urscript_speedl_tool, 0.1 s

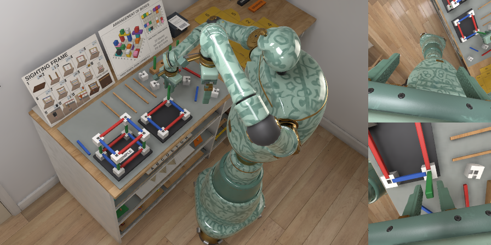R 51 1459 1175, 0 100 0, -74 0 67, 28. L 147 938 773, 0 100 0, -5 0 100, 110. Base. Camera 1612, 7 83 55, 100 -9 0

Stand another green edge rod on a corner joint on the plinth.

speedl(in_tool([-0.052, 0.036, -0.189, 0.00, 0.00, 0.00]), a=5) # right
rq_move(189) # right
speedl(in_tool([0.000, 0.000, 0.000, 0.00, 0.00, 0.00]), a=5) # left
rq_move(0) # left
set_base([0.000, 0.000, 0.00])
